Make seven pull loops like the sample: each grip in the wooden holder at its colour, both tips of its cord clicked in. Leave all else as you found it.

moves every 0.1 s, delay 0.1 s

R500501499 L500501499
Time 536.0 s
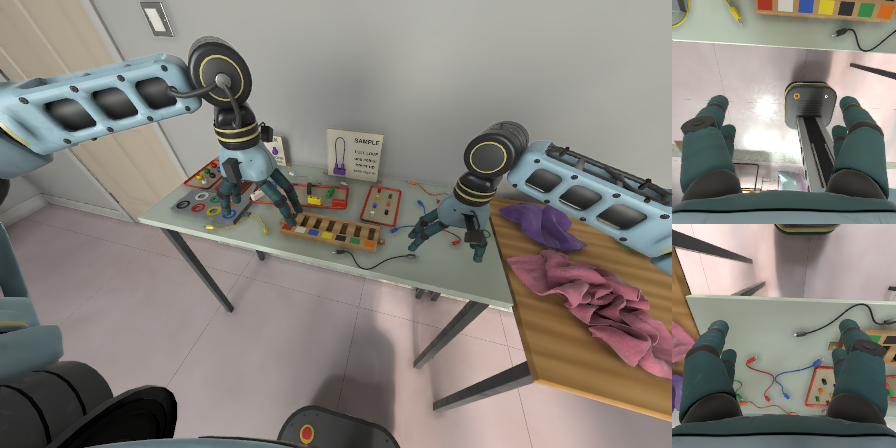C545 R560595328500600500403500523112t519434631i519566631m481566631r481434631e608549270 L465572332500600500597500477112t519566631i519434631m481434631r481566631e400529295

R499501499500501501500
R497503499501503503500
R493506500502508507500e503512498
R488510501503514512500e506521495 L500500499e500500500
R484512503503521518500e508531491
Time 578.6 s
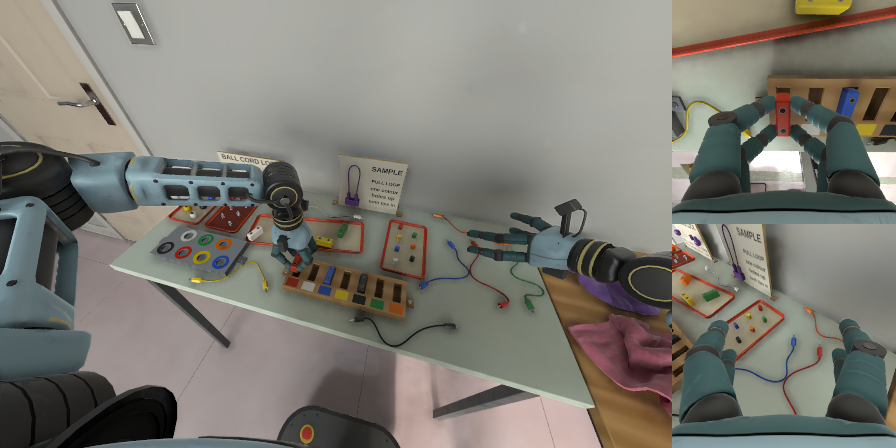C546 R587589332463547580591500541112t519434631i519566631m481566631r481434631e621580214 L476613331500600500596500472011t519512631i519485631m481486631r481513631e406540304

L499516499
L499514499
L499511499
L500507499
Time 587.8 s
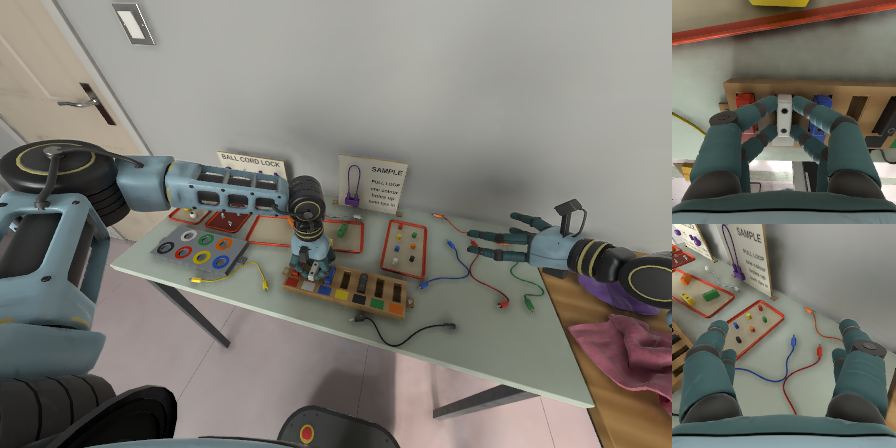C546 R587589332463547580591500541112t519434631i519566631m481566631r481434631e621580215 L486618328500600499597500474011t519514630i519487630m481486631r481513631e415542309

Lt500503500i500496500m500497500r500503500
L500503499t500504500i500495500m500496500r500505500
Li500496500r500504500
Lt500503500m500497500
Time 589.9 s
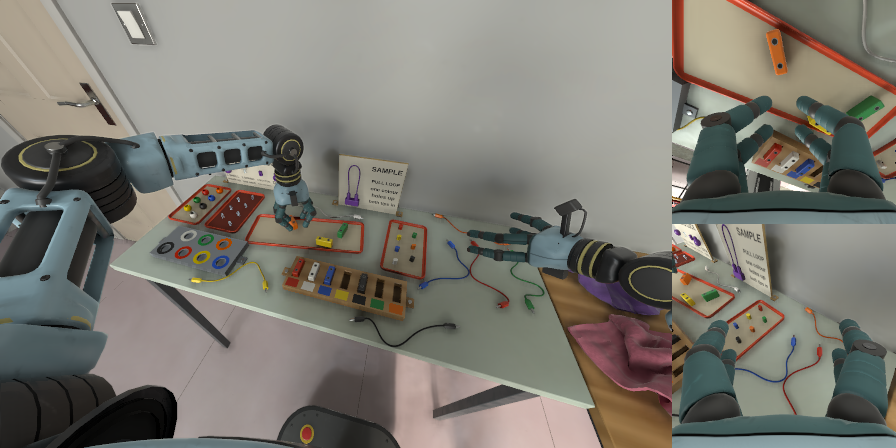C546 R587589332464547580591500541112t519434631i519566631m481566631r481434631e621580214 L471608362500600498594500533024t519520631i519480631m481480631r481521631e418541310

L487505529502486500500
L492505517501491500500
hold
hold
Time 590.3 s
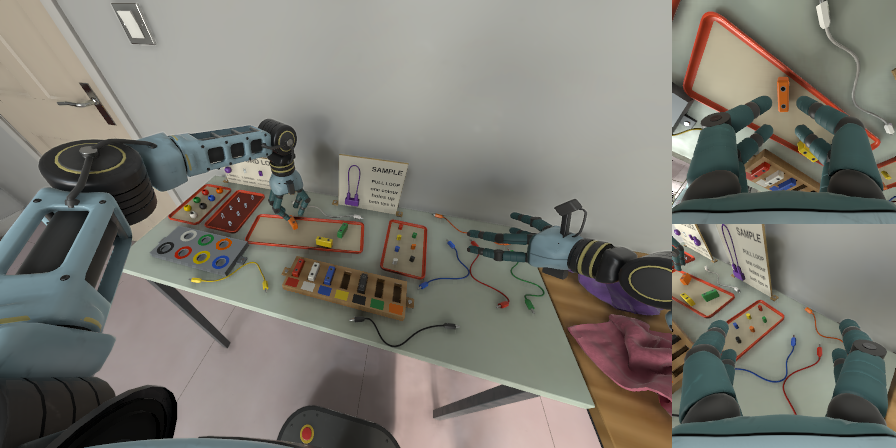C546 R587589332464547580591500541112t519434631i519566631m481566631r481434631e621580214 L466609373500600499587500549024t519520631i519480631m481480631r481521631e423543312

hold
hold
L499508501
L498517502501499500500
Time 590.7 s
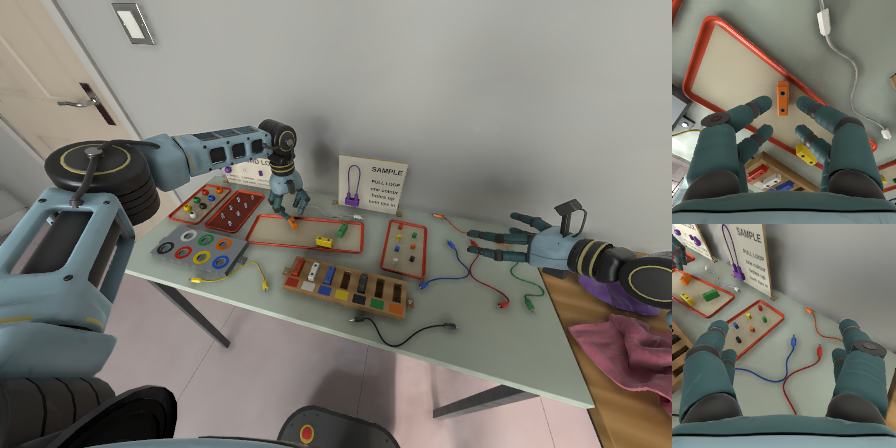C546 R587589332463547580591500541112t519434631i519566631m481566631r481434631e621580214 L466610374500600500586500550024t519520631i519480631m481480631r481521631e423544312

L497524502e503507502
L497526501
L498523500
L499517500
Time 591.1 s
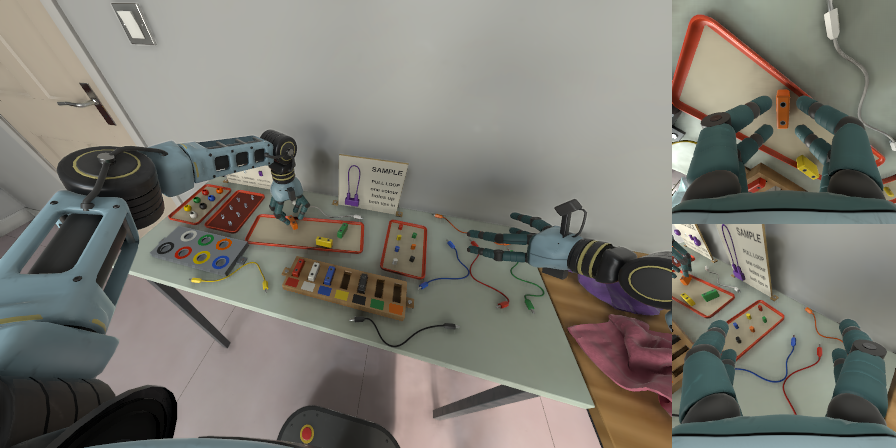C545 R587590333463547580591500542112t519434631i519566631m481566631r481434631e621581216 L465618375500600500586500552024t519520631i519480631m481480631r481521631e424547312

L499510500
hold
hold
hold
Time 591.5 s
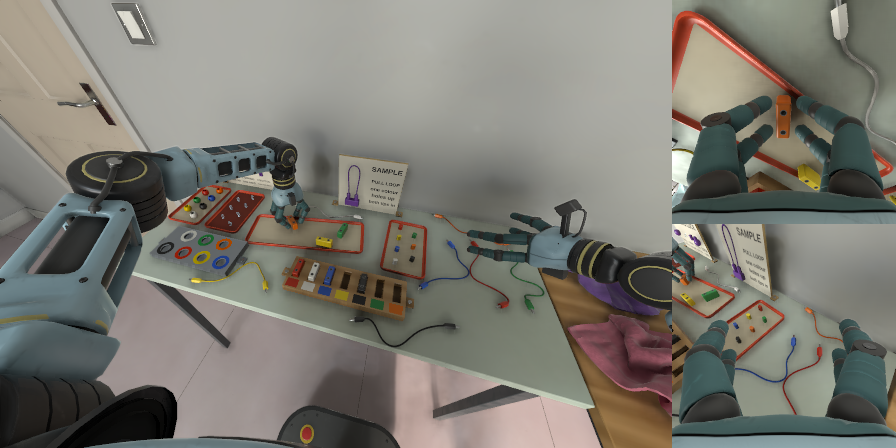C545 R587590333463547580591500542112t519434631i519566631m481566631r481434631e621581216 L465622376500600500586500552024t519520631i519480631m481480631r481521631e424549313

Lt500496500i500504500m500505500r500495500
hold
Lt500496500m500505500
Lt500496500i500504500m500505500r500495500
Lt500496500i500504500m500505500r500495500
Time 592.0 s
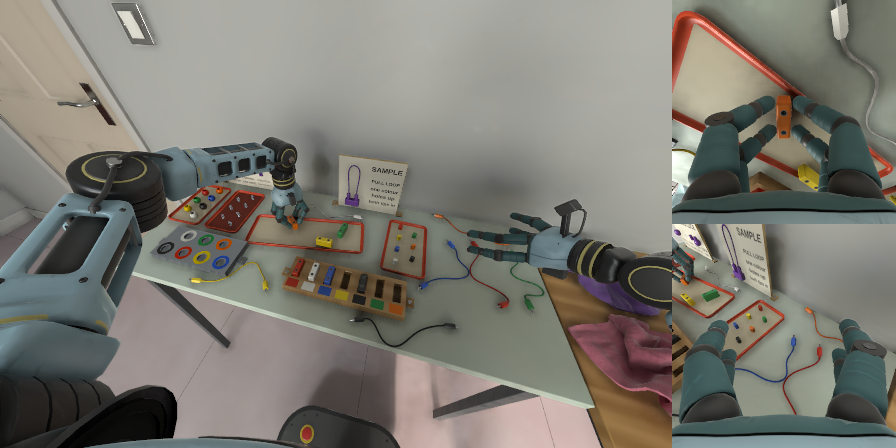C545 R587590333463547580591500542112t519434631i519566631m481566631r481434631e621581216 L465622376500600500586500552017t519516631i519483631m481484631r481516631e424549313

Lt500496500m500505500r500495500
Lt500499499m500504498r500497498
L500501499t500495498i500509497m500510496r500491496
Lt500491496i500515494m500516493r500485493
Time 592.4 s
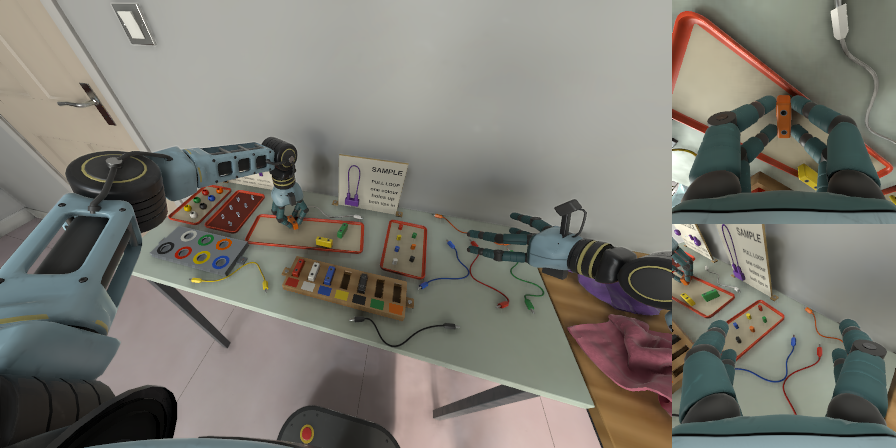C545 R587590333463547580591500542112t519434631i519566631m481566631r481434631e621581216 L465622376500600500586500552013t519514631i519485631m481486631r481515631e424549313

Li500515493m500516493r500484493
L500499499t500491496
L500493499
L500484499
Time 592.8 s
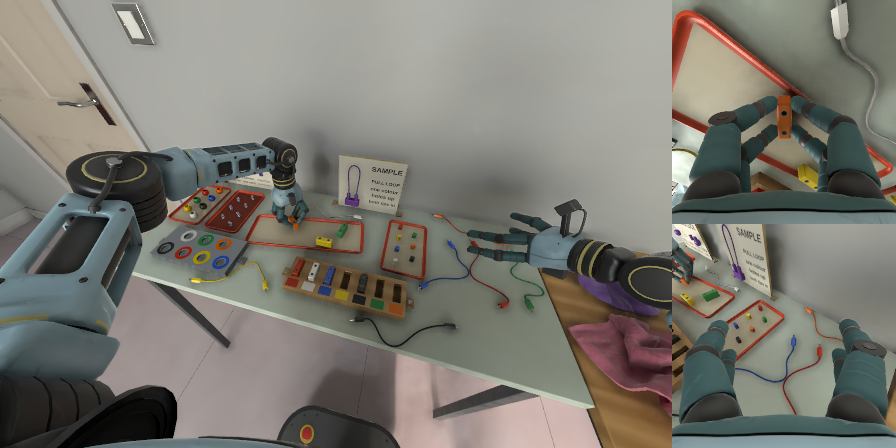C545 R587590333463547580591500542112t519434631i519566631m481566631r481434631e621581216 L465622376500600500586500552011t519513630i519486630m481487631r481514631e424549313

L504471495500503500500
L510462490500506500500
L524463479500511500500
L536471468500515500500
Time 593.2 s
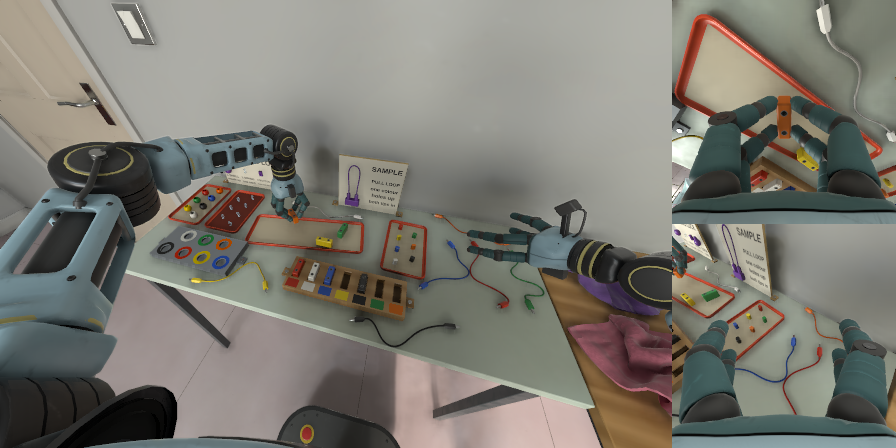C545 R587590333463547580591500542112t519434631i519566631m481566631r481434631e621581216 L467612374500600501588499548011t519513630i519486630m481487631r481514631e423545312

L546483460499517500500
L551493456499518500500
L553499454499518500500e515491502
L554501453499518500500
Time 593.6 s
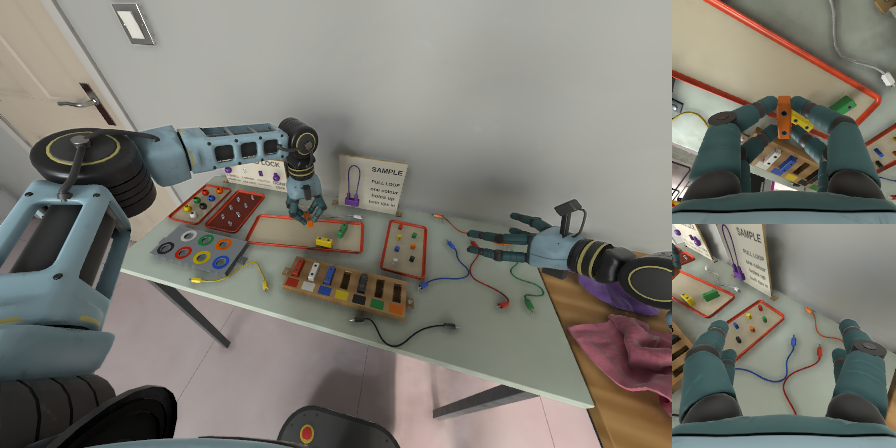C545 R587590333463547580591500542112t519434631i519566631m481566631r481434631e621581216 L482606362500600501595500531011t519513630i519486630m481487631r481514631e424541312

L554501452500518500500
L554501452500518500500
L554501452500518500500
L553502452499518499500
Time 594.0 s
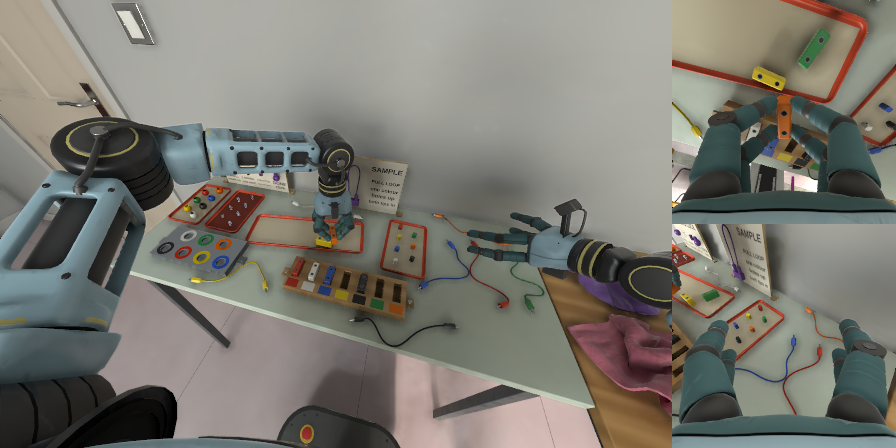C546 R587589332463547580591500541112t519434631i519566631m481566631r481434631e621580214 L500605346499600501599500510011t519513630i519486630m481487631r481514631e431537312

L553502452499518499500
L553501452499518499500
L553501452499518500500e543497498
L552503453500517500500
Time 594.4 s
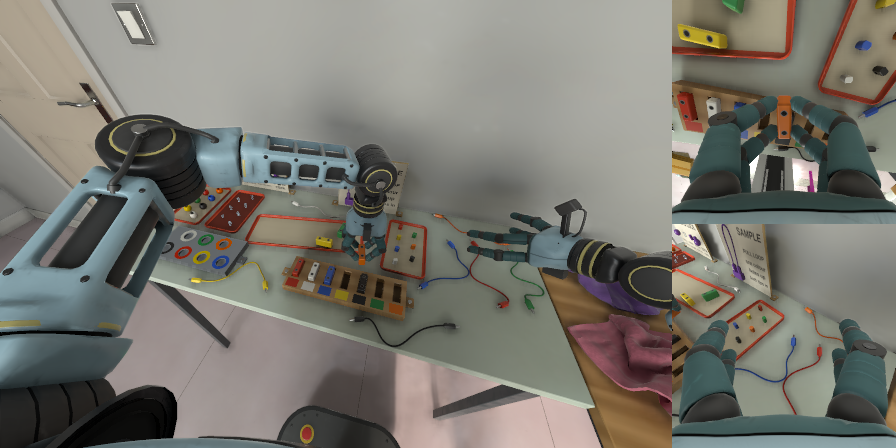C546 R587589332464547580591500541112t519434631i519566631m481566631r481434631e621580214 L517605330500600500599500490011t519513630i519486630m481487631r481514631e442537313

L546509457500514499500
L539516463500511499500
L528519473
L518519482
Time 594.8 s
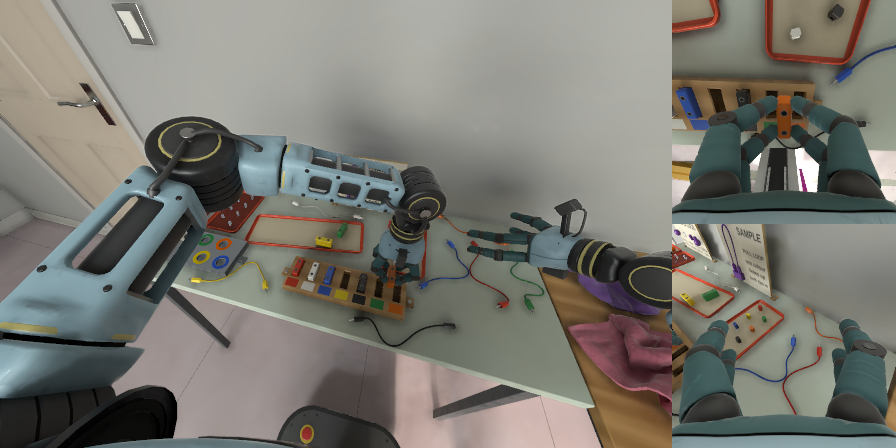C546 R587589332463547580591500541112t519434631i519566631m481566631r481434631e620580214 L531607318500600501597501475011t519513630i519486630m481487631r481514631e456537312

L509513491
hold
hold
L499501499
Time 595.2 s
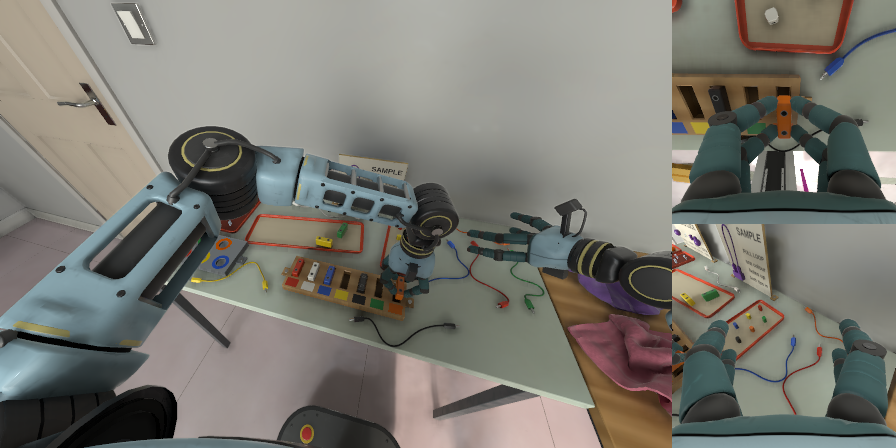C546 R587589332463547580591500541112t519434631i519566631m481566631r481434631e620580214 L536612314500600500596500473011t519513630i519486630m481487631r481514631e462539311

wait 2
L499505501500501500500
L499510503499502501500
L499515503
L500516502
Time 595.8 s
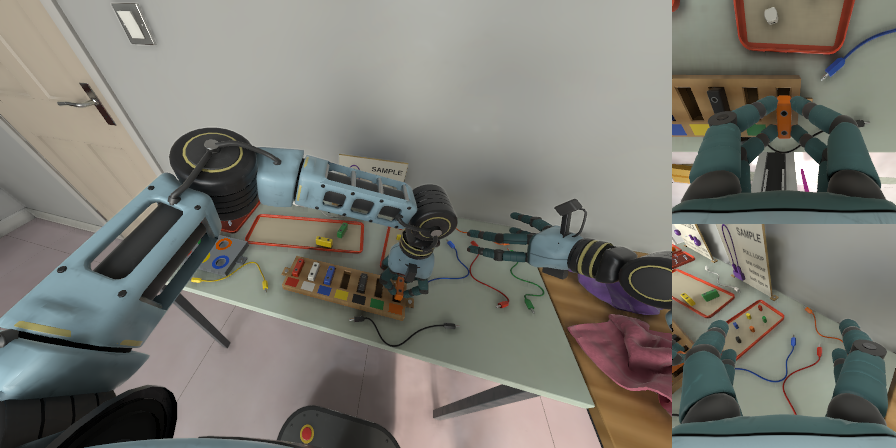C546 R587589332463547580591500541112t519434631i519566631m481566631r481434631e620580214 L536613314500600500596500472011t519513630i519486630m481487631r481514631e462540312

L500515500
L500512499
hold
hold
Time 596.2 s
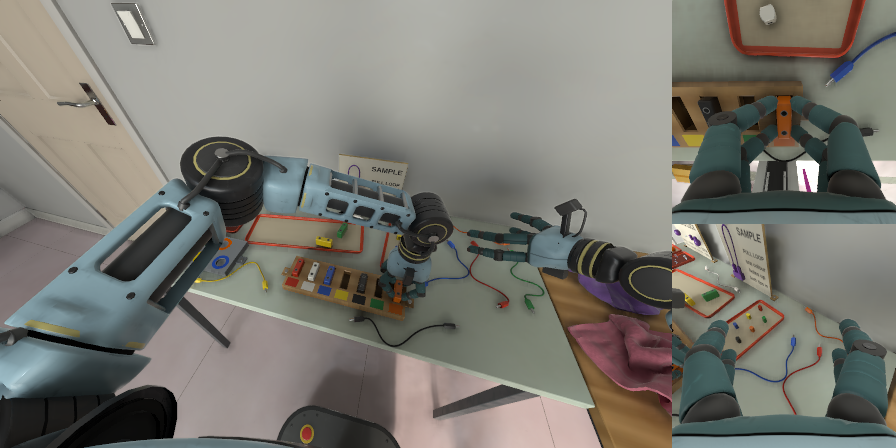C546 R587589332463547580591500541112t519434631i519566631m481566631r481434631e620580214 L536618314499600499596501471011t519513630i519486630m481487631r481514630e463543312

hold
Lt500496499i500507497m500508497r500492497
Lt500499500i500500501m500500501r500500501
Lt500502500i500498500m500498500r500502500
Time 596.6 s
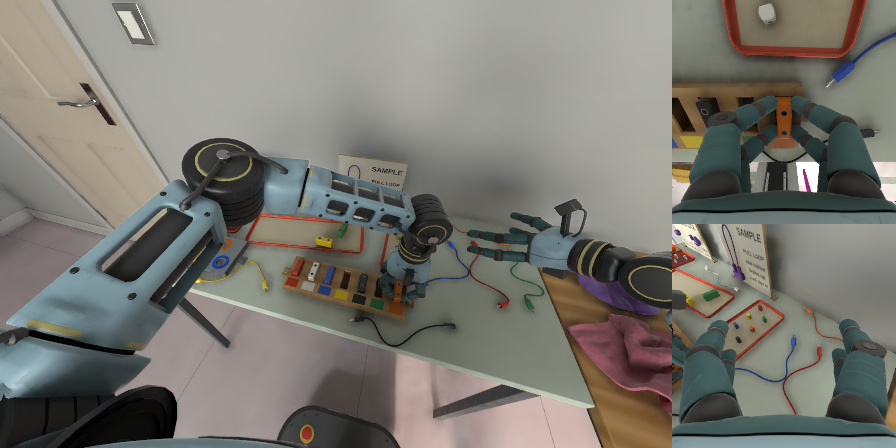C546 R587589332463547580591500541112t519434631i519566631m481566631r481434631e620580214 L536618315499600499596501471011t519513630i519486630m481487631r481514630e463543312

Lt500504500i500496500m500496500r500504500
Lt500504500m500496500r500504500
Lt500503500i500497500
Lt500503500i500497500m500496500r500504500
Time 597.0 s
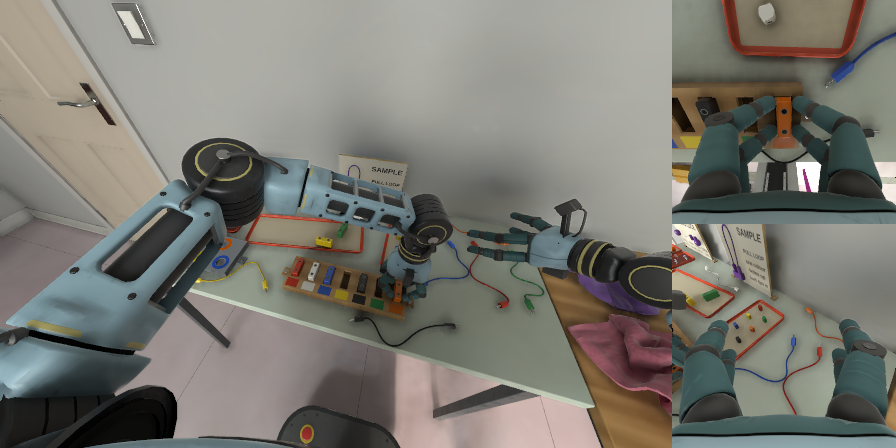C546 R587589332463547580591500541112t519434631i519566631m481566631r481434631e620580214 L536618314499600499596501471017t519517630i519483630m481485631r481517630e463543312

Li500497500
L498499499t500502500m500496500r500504500
L498494499
L496486502500496500500
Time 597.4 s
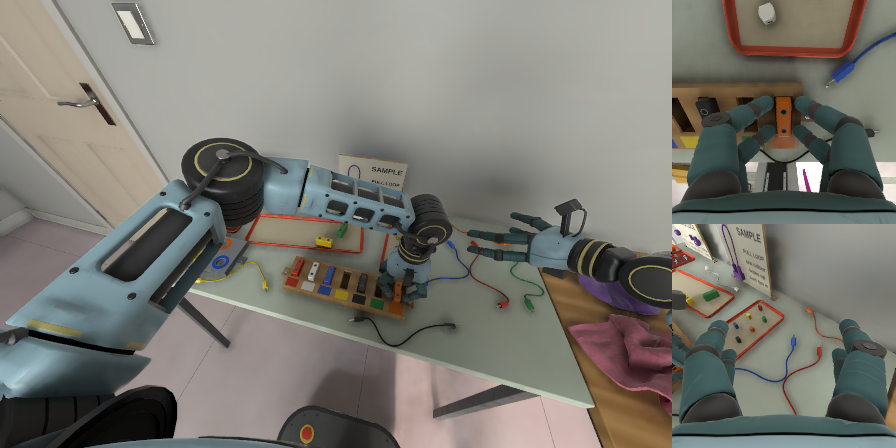C546 R587589332463547580591500541112t519434631i519566631m481566631r481434631e620580214 L536618314499600499596501471022t519519630i519481630m481482630r481520630e463543312

L491478507500490500500t500500501m500498501r500500501
L486476512501483500500t500501501i500499501
L481479516501479500500
L478485519500477500500
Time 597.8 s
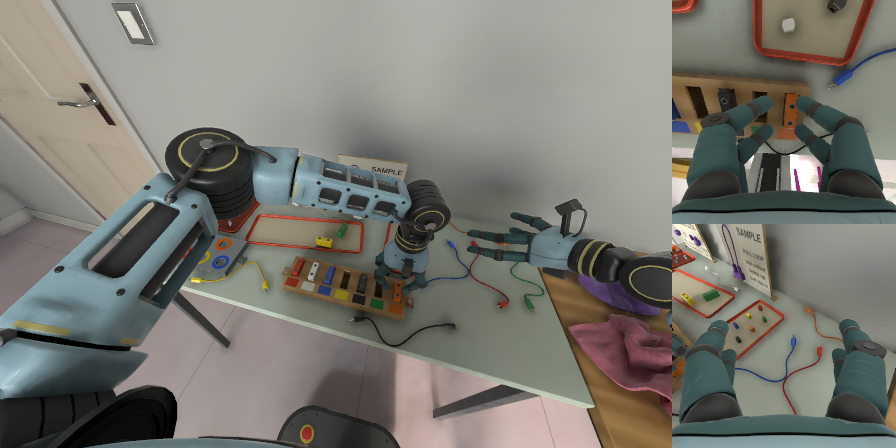C546 R587589332463547580591500541112t519434631i519566631m481566631r481434631e620580214 L533612317499600500599501483024t519520631i519480631m481479631r481520631e460540312

L476491520500476500500
L475495522500476500500
L474497522500475500500
L474498522500476500500
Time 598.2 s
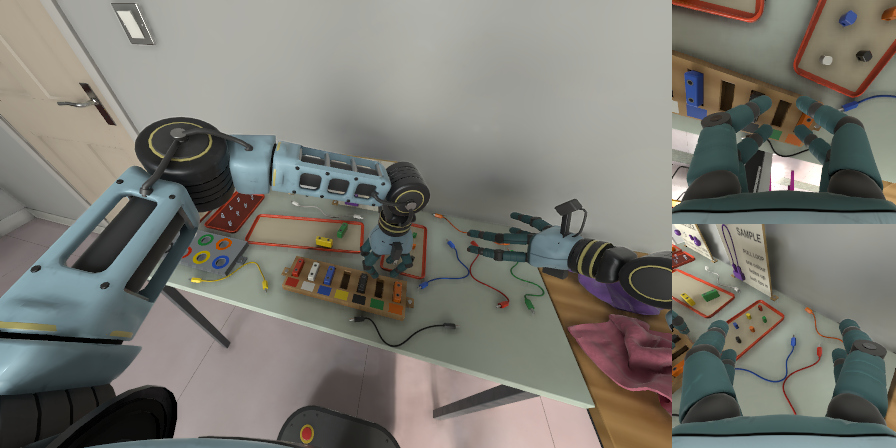C546 R587589332463547580591500541112t519434631i519566631m481566631r481434631e620580214 L526608324500600499600500510024t519520631i519479631m481479631r481520631e453537313

L473500522500476500500
L473500522501476500500e481495500
L473501522501475500500e482496500
L474500522501475500500e483495499
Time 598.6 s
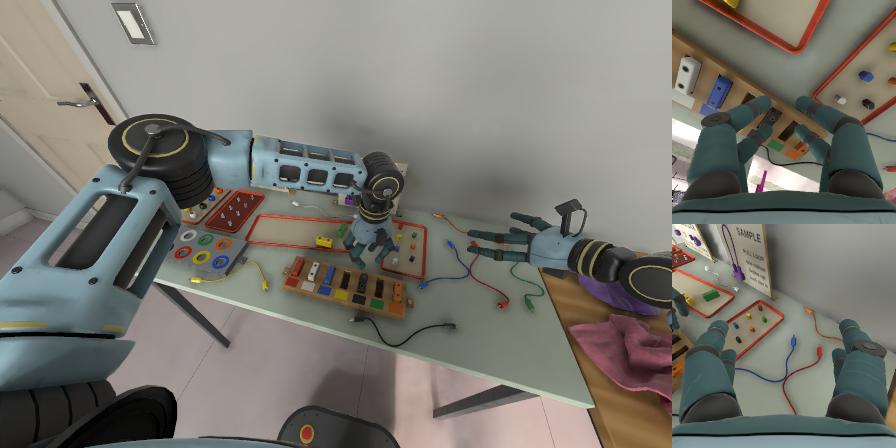C546 R587589332463547580591500541112t519434631i519566631m481566631r481434631e620580214 L517608332500600500593500537024t519520631i519479631m481479631r481520631e446536313

L474501522500475500500
L474500521500476500500
L474501521500476500500
L474500521500476500500
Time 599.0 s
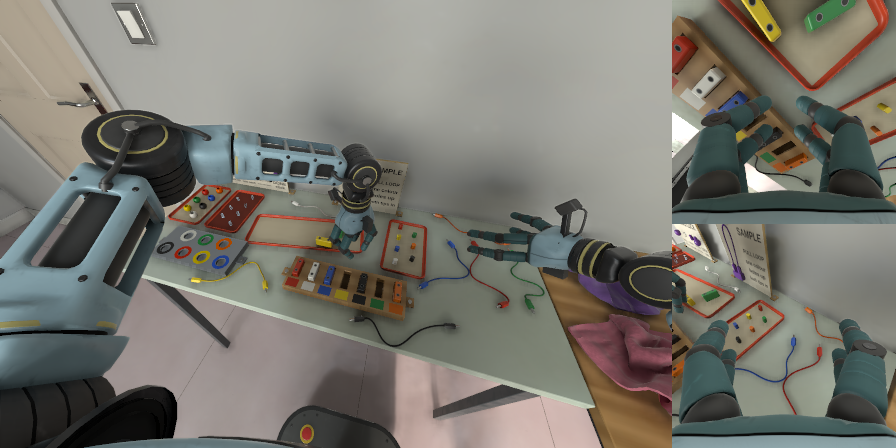C546 R587589332463547580591500541112t519434631i519566631m481566631r481434631e620580214 L509608339500600500579500562024t519520631i519479631m481479631r481520631e440535313

L475501521500476500500
L475501521500476501500
L475501520501476501500
L476502520501476500500
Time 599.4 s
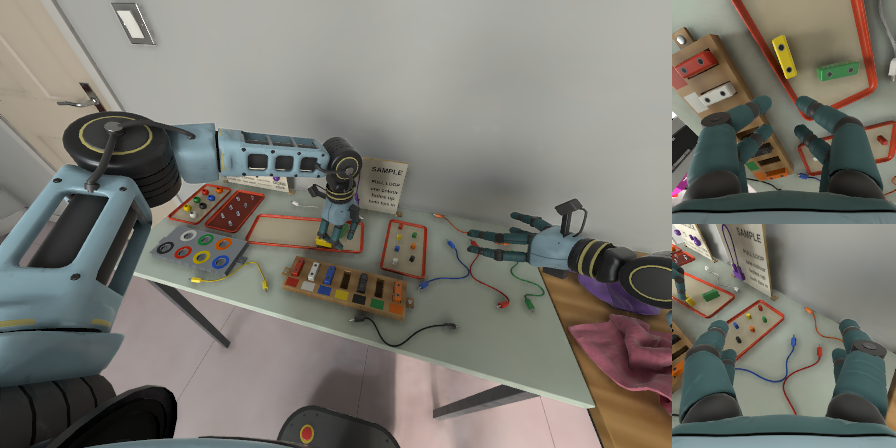C546 R587589332463547580591500541112t519434631i519566631m481566631r481434631e621580214 L501608346500600499559500581024t519520631i519479631m481479631r481520631e435536313

L476503519501476500500
L478504518500477500500
L482505514500481500500
L487504510500487500500
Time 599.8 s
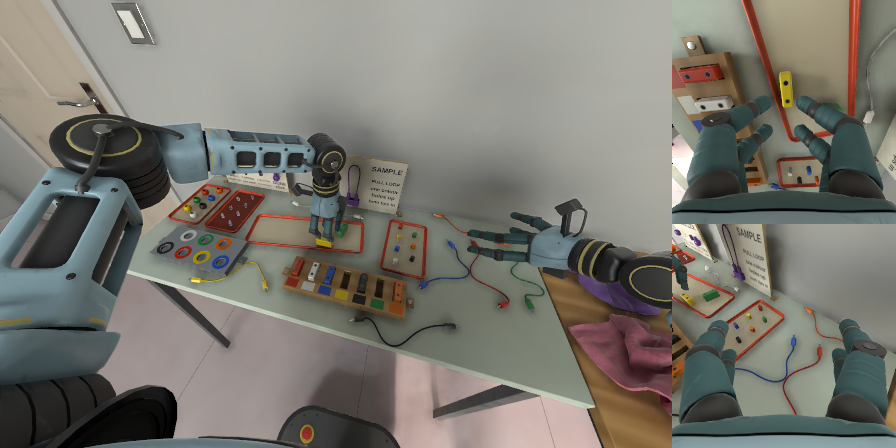C546 R587589332463547580591500541112t519434631i519566631m481566631r481434631e621580214 L493609353500600500535500594024t519520631i519479631m481479631r481520631e431536312

hold
hold
hold
hold
hold
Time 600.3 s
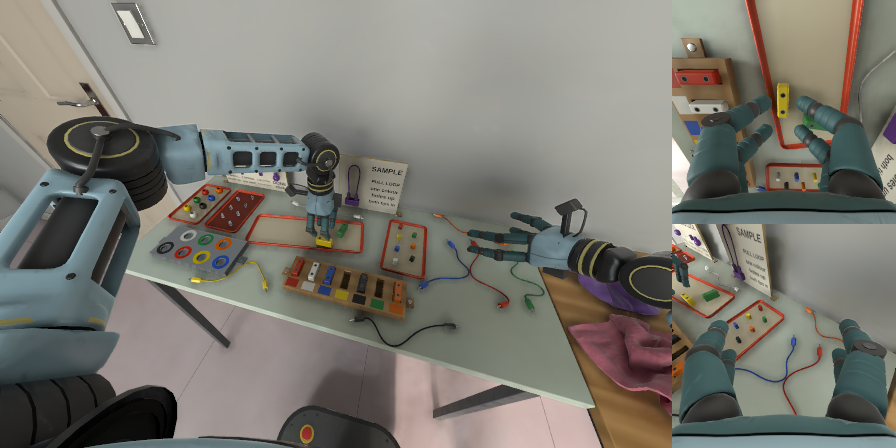C546 R587589332463547580591500541112t519434631i519566631m481566631r481434631e621580214 L491610354500600500527500596024t519520631i519479631m481479631r481520631e430537312

L500509499
L500517498
L499525498
L499526498
L499522499
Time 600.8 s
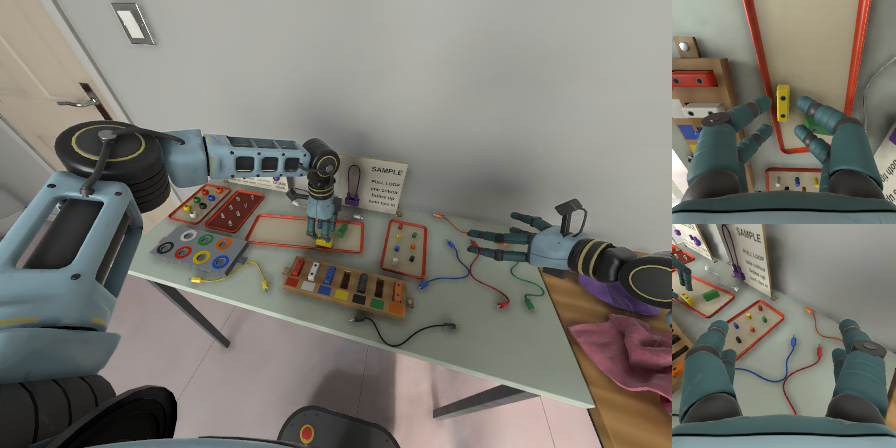C546 R587589332463547580591500541112t519434631i519566631m481566631r481434631e621580214 L491614354500600500527500596024t519520631i519479631m481479631r481520631e430538313

L499517499
hold
hold
hold
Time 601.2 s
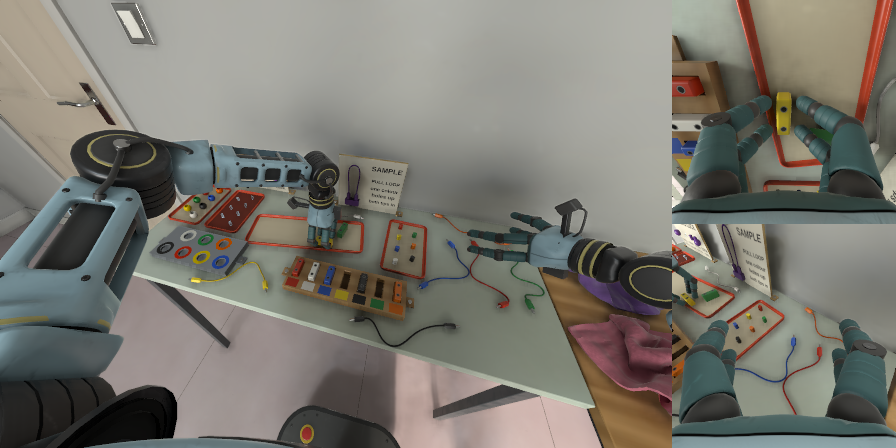C546 R587589332463547580591500541112t519434631i519566631m481566631r481434631e621580214 L491620354500600500528500596024t519520631i519479631m481479631r481520631e431541313

hold
L500501499t500495500i500505500m500506500r500495500
hold
Li500505500m500506500r500495500
Lt500495500i500505500m500506500r500495500
